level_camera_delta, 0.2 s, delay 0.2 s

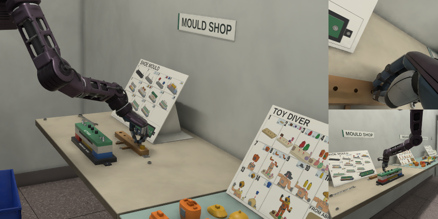R -74 551 1555, 0 100 0, 100 0 -2, 4, tips 12 30 105, 21 47 106, 5 48 105, -8 34 53, -18 33 48. Base. Camera 594, 1 27 96, 100 -4 0

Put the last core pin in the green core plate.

R436444472500486500496t501505499i498494498m500499500r500501498l500501498 B500500500
